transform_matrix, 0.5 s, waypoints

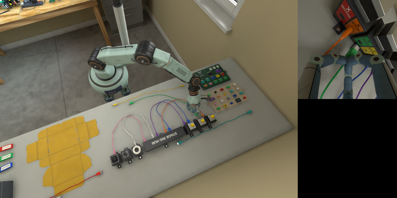R 510 494 42, 58 -5 -82, 29 -92 26, 0, tips 0 -9 133, 6 2 131, -6 6 135. Base. Camera 742 89 1019, -42 13 -90, 38 92 -4
matrix: 0.766 0.286 0.576 0.510 0.383 -0.922 -0.052 0.494 0.517 0.260 -0.816 0.042; gripper: 0.000; thumb: 0.000 -0.009 0.133; index: 0.006 0.002 0.131; middle: -0.006 0.006 0.135
base: 0.000 0.000 0.000

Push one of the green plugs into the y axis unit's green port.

matrix: 0.770 0.278 0.574 0.514 0.374 -0.926 -0.054 0.493 0.516 0.256 -0.817 0.040; gripper: 0.002; thumb: 0.000 0.004 0.123; index: -0.008 -0.004 0.120; middle: 0.012 -0.007 0.117
